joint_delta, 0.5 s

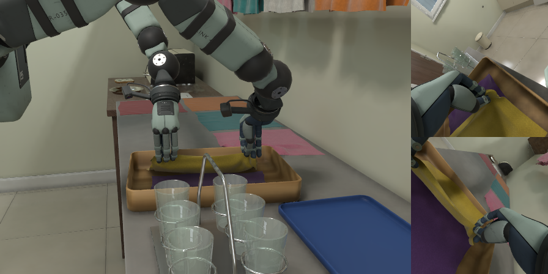R joints 116 20 17 74 -18 -42 -79, 574 -154 60, 0 0 -100, 16 99 0, 0, tips 16 46 100, 17 55 104, 4 31 101, -11 42 103. L joints 121 -4 43 99 -2 -18 -73, 390 -124 62, 0 0 -100, 16 99 0, 0, tips 15 -30 104, 18 -41 105, 4 -37 105, -10 -39 102. Torso joints 675. Base. Camera 254 -882 342, 28 91 -29, 96 -29 0

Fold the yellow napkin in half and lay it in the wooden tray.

R477530475489480495468500t501516489i500487496m500499499r500500500 L458441508447507519516500t502471486i496518490m501508495r500500500 B500500500
